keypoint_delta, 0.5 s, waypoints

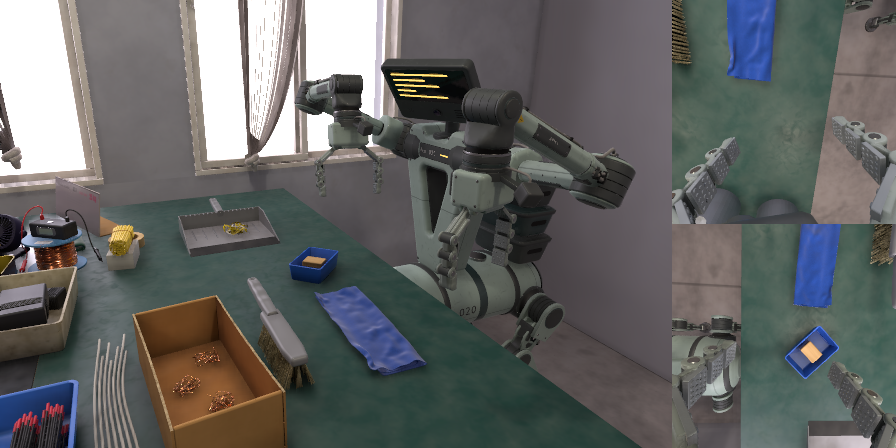R 34 293 1065, 4 98 -20, -97 -1 -25, 116. L 207 304 654, 0 100 0, 77 0 64, 116. Camera 1244, 0 32 95, 100 0 0

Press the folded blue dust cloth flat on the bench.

done
